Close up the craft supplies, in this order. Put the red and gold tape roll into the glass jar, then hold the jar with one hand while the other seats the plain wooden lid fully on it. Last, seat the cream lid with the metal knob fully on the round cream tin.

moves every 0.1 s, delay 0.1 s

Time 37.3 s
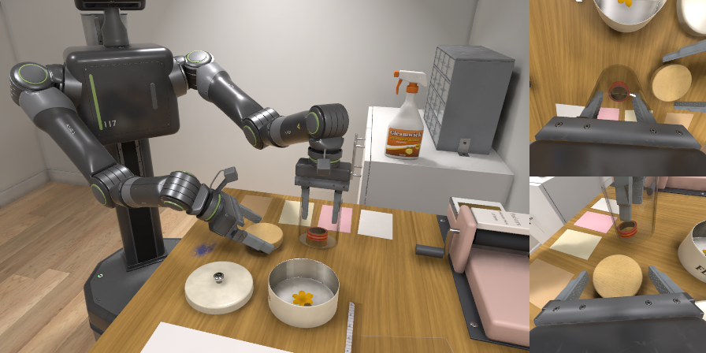C525 R499618425578560518522500402110e401604461 L528606422498600495404500526054e497574487

L498507503
L498506500
L497504498
L497505496501500500500
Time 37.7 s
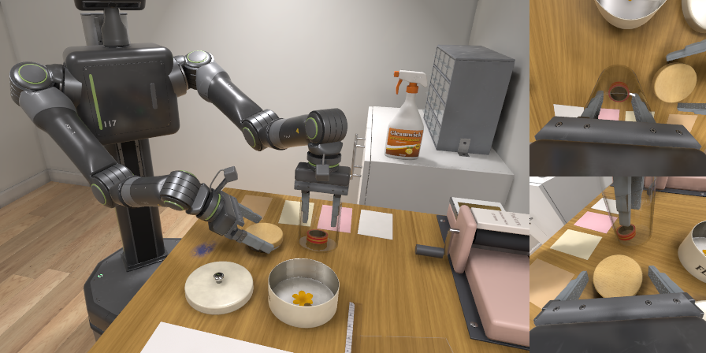C525 R498617425578560518522500402110e401604461 L528609423499600496404501526051e496575488

L497506495
L497506495
hold
hold
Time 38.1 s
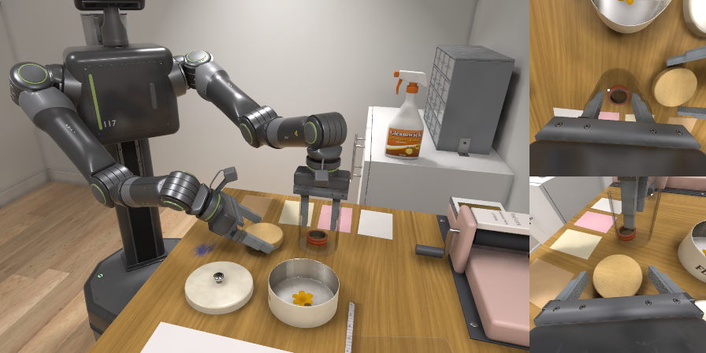C525 R498618425578560518522500402110e401604461 L528610420500600497404500527051e495572485

hold
L498503501499500500490
L498503501499500500490
L498503501499500500490
L498502501499500501490
L498498501499500500484
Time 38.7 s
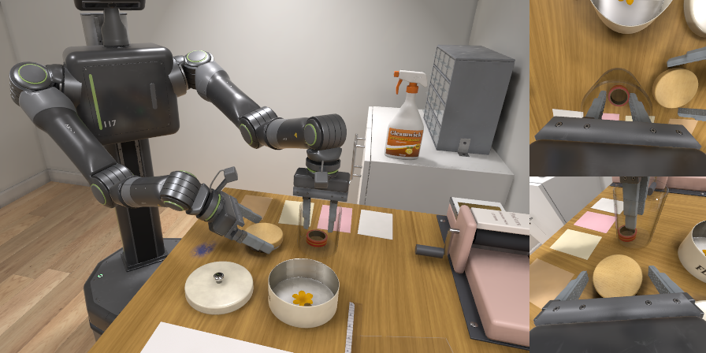C525 R499618425578560518522500402110e401604461 L528611420500600497404500526042e495573485

hold
L498499502500500500500
hold
hold
